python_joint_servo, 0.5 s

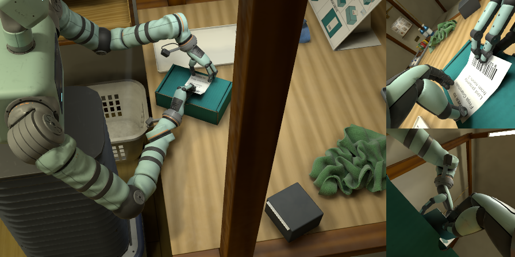R joints 38 22 -68 88 -91 -34 143, 464 107 895, 61 67 -42, 24 35 91, 0, tips 11 35 104, 15 42 105, 3 43 105. L joints 28 24 -10 103 66 -95 19, 514 177 883, 2 -2 -100, -82 58 -3, 48, tips 13 -9 104, 18 -70 106, 4 -70 105. Torso joints 274. Base. Camera 309 -953 2082, 9 60 -79, 99 -17 -1
right.servo_j([0.671, 0.387, -1.194, 1.532, -1.589, -0.598, 2.503])
right.gripper.move(0.000)
right.move_thumb(0.011, 0.035, 0.104)
right.move_index(0.015, 0.042, 0.105)
right.move_middle(0.003, 0.043, 0.105)
left.servo_j([0.483, 0.420, -0.175, 1.798, 1.158, -1.664, 0.339])
left.gripper.move(0.048)
left.move_thumb(0.013, -0.009, 0.104)
left.move_index(0.018, -0.070, 0.106)
left.move_middle(0.004, -0.070, 0.105)
torso.move(0.274)
base.move(0.000, 0.000, 0.000)

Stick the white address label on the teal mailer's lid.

right.servo_j([0.675, 0.386, -1.195, 1.526, -1.591, -0.598, 2.510])
right.move_thumb(0.015, 0.050, 0.098)
right.move_index(0.016, 0.030, 0.100)
right.move_middle(0.004, 0.038, 0.103)
left.servo_j([0.474, 0.414, -0.177, 1.779, 1.138, -1.632, 0.311])
left.move_thumb(0.013, -0.008, 0.104)
left.move_index(0.017, -0.070, 0.106)
